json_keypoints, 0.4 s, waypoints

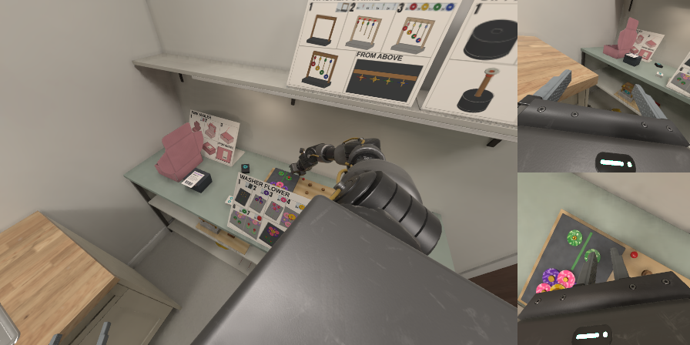R 436 -758 87, 40 -28 -87, -57 -82 1, 26. L 489 256 162, 82 -58 -7, -58 -81 -5, 110. Base. Head -48 45. Camera 104 -60 824, 47 -53 -71, -74 -67 0
{"right": {"points": [388.2, -724.1, 191.8, 449.1, -739.0, 87.0, 423.2, -776.8, 87.3]}, "left": {"points": [390.8, 325.1, 170.4, 451.0, 203.2, 159.0, 526.3, 309.0, 165.3]}, "base": [0.0, 0.0, 0.000], "head": [-0.837, 0.785]}

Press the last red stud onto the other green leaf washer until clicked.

{"right": {"points": [360.6, -748.6, 182.2, 416.5, -783.6, 79.2, 380.4, -811.9, 79.5]}, "left": {"points": [391.1, 324.8, 170.4, 451.3, 202.9, 158.9, 526.6, 308.7, 165.2]}}
